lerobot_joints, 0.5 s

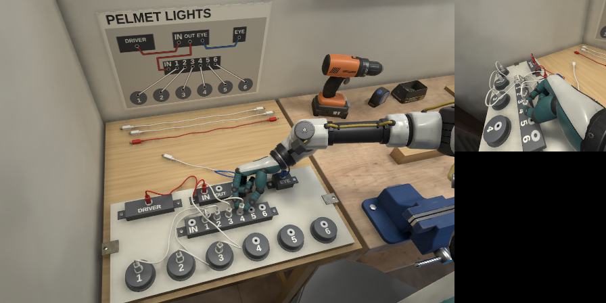R joints -26 63 112 116 -36 -12, 325 -261 66, -13 75 -64, 98 20 4, 1, tips 15 35 124, 16 57 125, 7 44 65, -10 42 58, -22 41 52. Torso joints 455. Base. Camera 198 94 677, 30 -60 -74, -87 -49 4
{"j1.pos": -25.6, "j2.pos": 63.5, "j3.pos": 112.1, "j4.pos": 115.5, "j5.pos": -36.2, "j6.pos": -11.9, "grip.pos": 1, "thumb_x.pos": 15.0, "thumb_y.pos": 34.8, "thumb_z.pos": 123.8, "index_x.pos": 16.4, "index_y.pos": 57.0, "index_z.pos": 125.4, "middle_x.pos": 6.9, "middle_y.pos": 44.4, "middle_z.pos": 65.1, "ring_x.pos": -9.7, "ring_y.pos": 42.2, "ring_z.pos": 57.9, "little_x.pos": -22.0, "little_y.pos": 41.1, "little_z.pos": 52.4, "t1.pos": 455.4, "forward.pos": 0.0, "left.pos": 0.0, "turn_left.pos": 0.0}

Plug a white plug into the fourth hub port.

{"j1.pos": -25.5, "j2.pos": 62.8, "j3.pos": 111.7, "j4.pos": 115.2, "j5.pos": -36.7, "j6.pos": -12.1, "grip.pos": 0, "thumb_x.pos": 18.0, "thumb_y.pos": 63.3, "thumb_z.pos": 110.8, "index_x.pos": 21.4, "index_y.pos": 29.2, "index_z.pos": 111.4, "middle_x.pos": 6.9, "middle_y.pos": 45.4, "middle_z.pos": 63.4, "ring_x.pos": -10.2, "ring_y.pos": 42.6, "ring_z.pos": 56.9, "little_x.pos": -21.9, "little_y.pos": 41.7, "little_z.pos": 51.4, "t1.pos": 455.3, "forward.pos": 0.0, "left.pos": 0.0, "turn_left.pos": 0.0}
